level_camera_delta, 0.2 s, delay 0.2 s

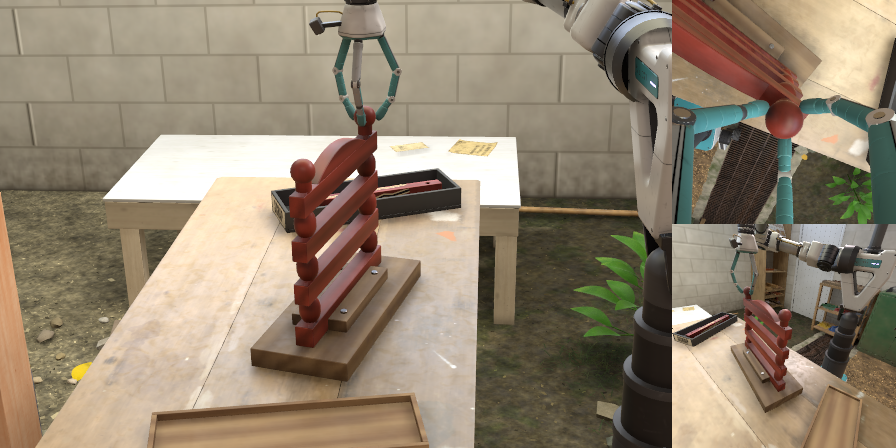R 31 558 1827, 0 100 0, 23 0 97, 36, tips 0 -24 199, 22 12 200, -21 13 199. Base. Camera 1612, -1 39 92, 100 4 0

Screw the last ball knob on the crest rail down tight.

R500500500500500500517t500490500i507504500m492504500 B500500500
